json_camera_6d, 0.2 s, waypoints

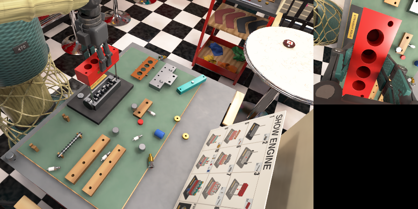R -204 -153 722, -9 59 80, 86 45 -24, 56. Base. Camera 724, 10 -59 -80
{"arm": {"position": [-0.204, -0.153, 0.722], "rotation": [0.499, -0.669, 0.551, 0.862, 0.447, -0.239], "gripper": 0.056}, "base": [0.000, 0.000, 0.000]}

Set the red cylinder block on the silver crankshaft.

{"arm": {"position": [-0.204, -0.152, 0.725], "rotation": [0.500, -0.671, 0.548, 0.862, 0.447, -0.240], "gripper": 0.046}, "base": [0.000, 0.000, 0.000]}
